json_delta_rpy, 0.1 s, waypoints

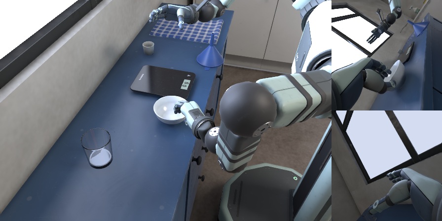R 542 -39 1066, 1 100 -2, 96 0 28, 81, tips 13 -10 103, 18 89 104, 3 90 105, -11 90 102. L 429 155 854, 47 -42 -78, -48 62 -62, 20, tips 13 -25 103, 18 -56 105, 3 -59 105, -10 -59 102. Camera 292 802 1482, 22 -71 -68, -96 -29 -1

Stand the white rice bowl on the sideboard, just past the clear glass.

{"right": {"position": {"x": -0.6, "y": 0.1, "z": 0.4}, "rotation": {"roll": 0.0, "pitch": -0.1, "yaw": 0.0}}, "left": {"position": {"x": 8.1, "y": -5.9, "z": -18.0}, "rotation": {"roll": 0.0, "pitch": -0.1, "yaw": 0.1}, "grip": 0.32, "thumb": {"thumb_x": -0.7, "thumb_y": 4.3, "thumb_z": 1.8}, "index": {"index_x": 0.0, "index_y": -2.2, "index_z": 0.7}, "middle": {"middle_x": 0.0, "middle_y": -0.4, "middle_z": 1.0}, "ring": {"ring_x": 0.0, "ring_y": 0.1, "ring_z": 0.0}}}
